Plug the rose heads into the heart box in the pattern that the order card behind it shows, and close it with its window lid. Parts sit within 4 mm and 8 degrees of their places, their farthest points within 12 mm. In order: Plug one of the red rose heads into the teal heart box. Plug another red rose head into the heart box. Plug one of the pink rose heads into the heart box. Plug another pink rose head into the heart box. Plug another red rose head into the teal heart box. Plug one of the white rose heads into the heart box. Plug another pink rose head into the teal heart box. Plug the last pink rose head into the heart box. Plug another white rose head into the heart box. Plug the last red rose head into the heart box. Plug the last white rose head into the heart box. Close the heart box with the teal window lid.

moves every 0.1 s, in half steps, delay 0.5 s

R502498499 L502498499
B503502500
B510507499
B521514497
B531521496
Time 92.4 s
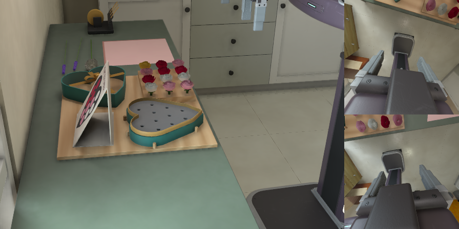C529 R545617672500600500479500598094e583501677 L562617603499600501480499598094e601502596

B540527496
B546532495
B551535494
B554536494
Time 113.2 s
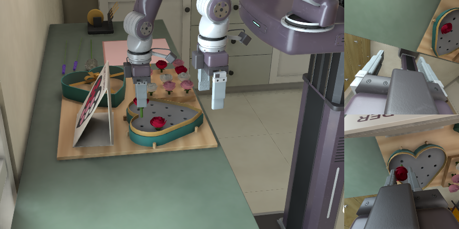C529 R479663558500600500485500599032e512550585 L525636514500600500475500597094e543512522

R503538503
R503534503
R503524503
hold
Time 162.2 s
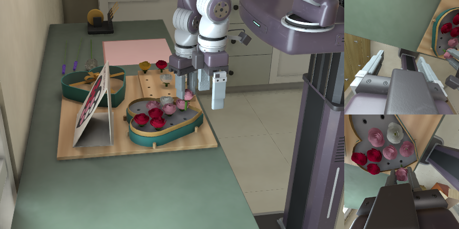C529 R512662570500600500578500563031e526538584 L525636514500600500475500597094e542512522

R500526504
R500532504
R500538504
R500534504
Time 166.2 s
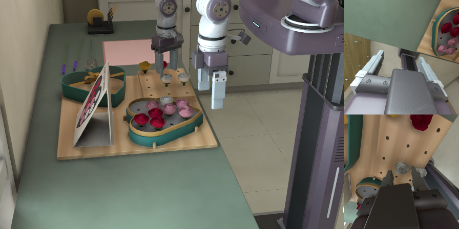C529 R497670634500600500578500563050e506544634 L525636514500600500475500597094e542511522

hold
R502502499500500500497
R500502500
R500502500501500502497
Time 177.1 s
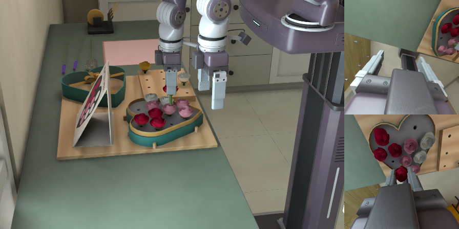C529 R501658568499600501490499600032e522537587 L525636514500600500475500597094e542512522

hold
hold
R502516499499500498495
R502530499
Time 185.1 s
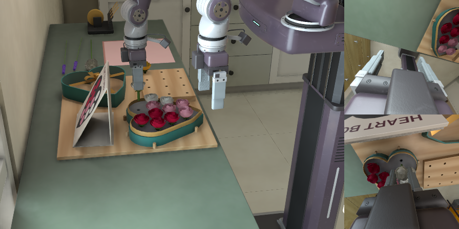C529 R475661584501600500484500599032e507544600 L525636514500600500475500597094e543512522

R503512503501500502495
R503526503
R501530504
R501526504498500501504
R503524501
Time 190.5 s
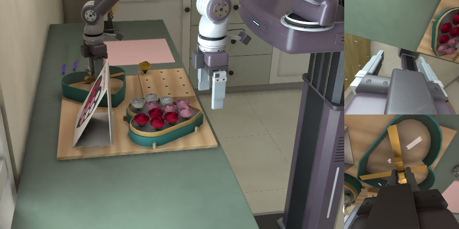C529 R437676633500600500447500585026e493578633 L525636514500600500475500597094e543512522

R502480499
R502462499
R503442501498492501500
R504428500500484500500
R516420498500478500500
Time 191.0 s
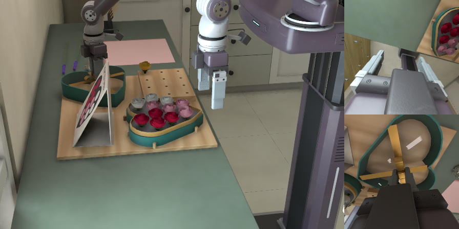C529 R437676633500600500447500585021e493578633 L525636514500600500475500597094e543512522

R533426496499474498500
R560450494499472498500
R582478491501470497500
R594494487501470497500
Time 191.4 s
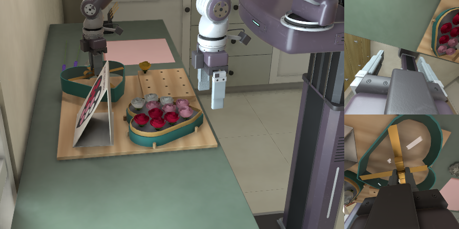C529 R436669633499600500445500583021e493570633 L525636514500600500475500597094e543512522

R594498482499472498500
R592498477499472498500
R592498472499472498500
R589498465500472500500
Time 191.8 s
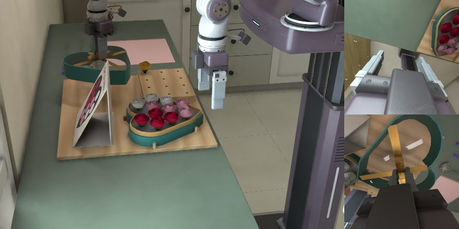C529 R443656632499600500431500572021e495552633 L525636514500600500474500597094e543512522

R586498457500472500500
R581498449499472498500
R573498441499472498500
R562498433499472498500
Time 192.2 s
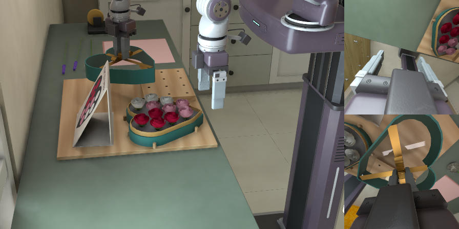C529 R462655628500600500417500556021e501540630 L525636514500600500474500597094e543512522

R554498425500472500500
R543498418500472500500
R533498414499472498500
R520500410499472498500
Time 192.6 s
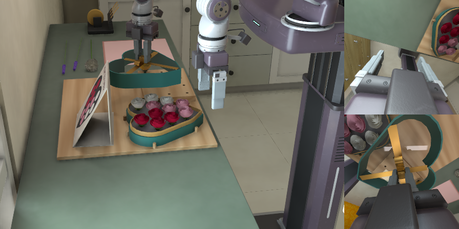C529 R480655619499600500407500538021e507534624 L525636514500600500474500597094e543512522

R511500408497472499500
R502500407497472499500
R495500412498472501500
R493500434498478501500
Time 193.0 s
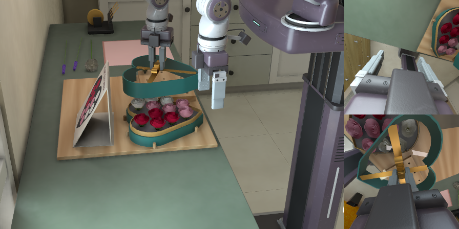C529 R491655604499600501402499518021e512532611 L525636514500600500474500597094e543512522

R494502457498484501500
R497504477498490501500
R498502490
R499500498
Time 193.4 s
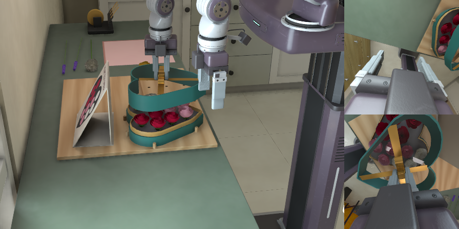C529 R493655584500600501400500497021e516534598 L525636514500600500474500597094e543512522

R500500500
hold
hold
hold
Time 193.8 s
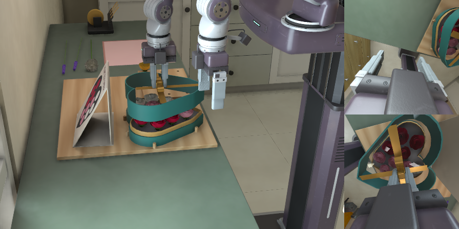C529 R492656574500600500401500484021e517536593 L525636514500600500475500597094e543512522

R503514503
R503530503
R503536501
R503534501
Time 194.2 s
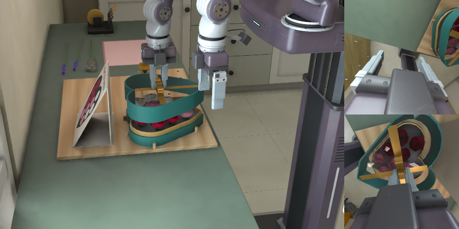C529 R492656573500600500401500484021e517537592 L525636514500600500475500597094e543512522

R503530503
R503526503
R501520502
R503518501
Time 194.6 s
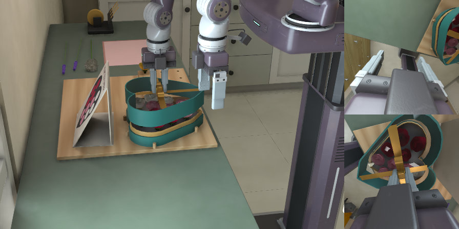C529 R492661573500600500401500484021e516540592 L525636514500600500475500597094e543512522

R501516502
R501514502
R501516504
hold
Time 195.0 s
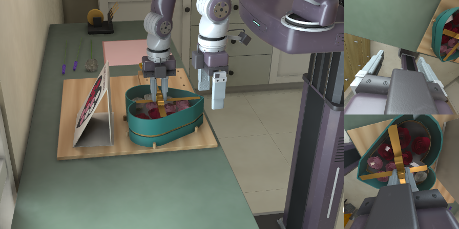C529 R492667573500600500401500484021e515546590 L525636514500600500475500597094e543512522

hold
R501510504
R501504504500500500523
R501502504
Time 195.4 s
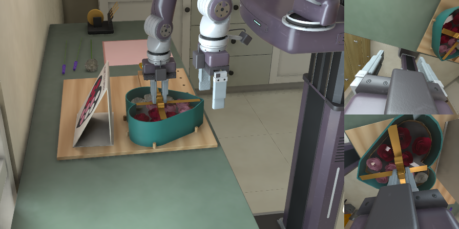C529 R492668573500600500401500484021e514548590 L525635514500600500474500597094e543512522

hold
R503496501
R503492501500500500504
R503478501
R501460502500500500504
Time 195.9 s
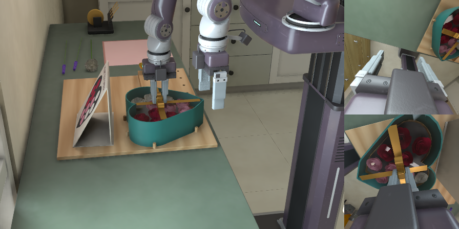C529 R492668573500600500401500484023e514547590 L525636514500600500474500597094e543512522

R501440502
R505426507500500500505
R512416519
R520414535499500498504
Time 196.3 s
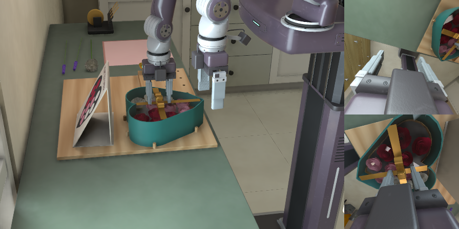C529 R492668573500600500401500484048e514547590 L525636514500600500475500597094e543512522

R530428555
R539444573502500499504
R543456582e518442547 Le502500499
R542464580502498499505
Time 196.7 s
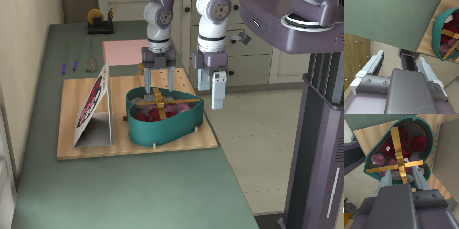C529 R492657573500600500401499484057e517537592 L525636514500600500475500597094e543512522

R536474565
R527484547
R515490526
hold
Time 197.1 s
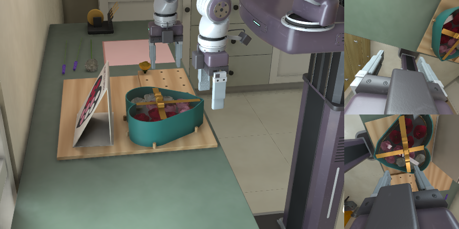C529 R498642584500600499401500484065e523522601 L525636514500600500474500597094e543512522

hold
hold
R503500501
hold
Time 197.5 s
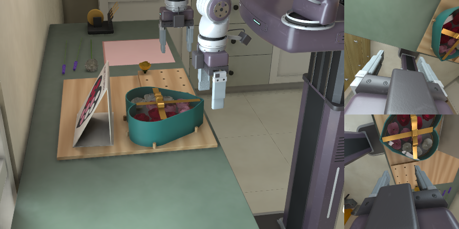C529 R505636597500600500401500484070e527514609 L525636514500600500474500597094e543512522

hold
hold
hold
hold
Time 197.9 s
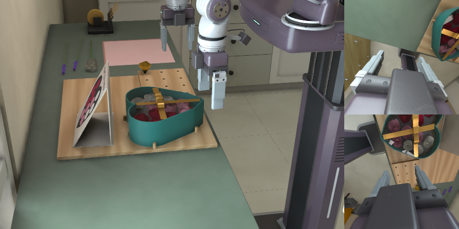C529 R506636598500600500401500484070e527513610 L525636514500600500475500597094e543512522

hold
hold
hold
hold
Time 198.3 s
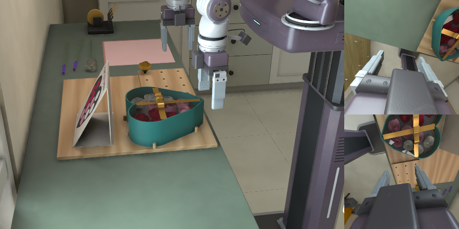C529 R506636598500600500401500484070e527513609 L525636514500600500475500597094e543512522

hold
hold
hold
hold
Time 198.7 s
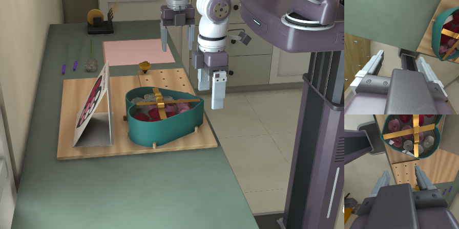C529 R506636598500600500401500484070e527513609 L525636514500600500475500597094e543512522

done
